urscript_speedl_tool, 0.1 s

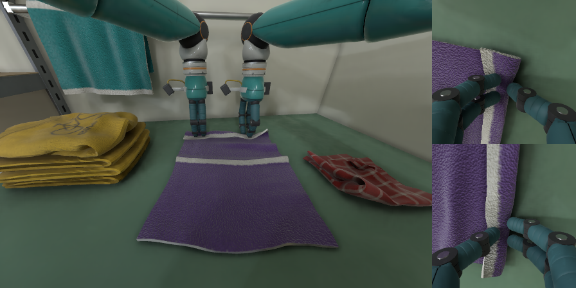R 96 183 394, 1 100 -8, -11 8 99, 8, tips 0 -13 145, 12 12 147, -12 11 147. L -49 181 395, 2 100 -8, -9 9 99, 6, tips 0 12 146, 12 -12 146, -12 -11 146. Base. Head 0 30. Camera 1062, 0 50 87, 100 0 0

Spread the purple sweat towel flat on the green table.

speedl(in_tool([0.008, -0.010, 0.003, 0.00, 0.00, 0.00]), a=5) # right
rq_move(255) # right
set_thumb([0.000, 0.011, -0.001]) # right
set_index([0.000, -0.011, 0.001]) # right
set_middle([0.000, -0.012, 0.000]) # right
speedl(in_tool([-0.005, -0.002, 0.002, 0.00, 0.00, 0.00]), a=5) # left
rq_move(255) # left
set_thumb([0.000, -0.012, 0.000]) # left
set_index([0.000, 0.013, -0.003]) # left
set_middle([0.000, 0.013, -0.003]) # left
set_base([0.000, 0.000, 0.00])
set_head([0.00, 0.00])
